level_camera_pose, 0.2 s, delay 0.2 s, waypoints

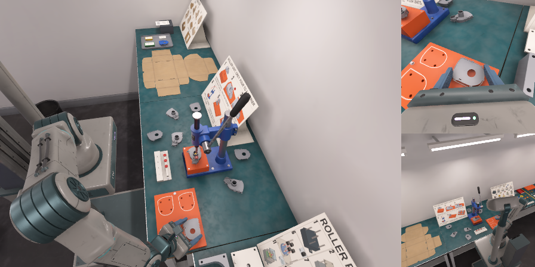R -14 856 233, 58 62 54, 68 -1 -73, 74. Camera 888, 2 77 64, 100 -2 0
R497714308558562554568499427074

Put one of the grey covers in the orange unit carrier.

R497714308558561554568500427064
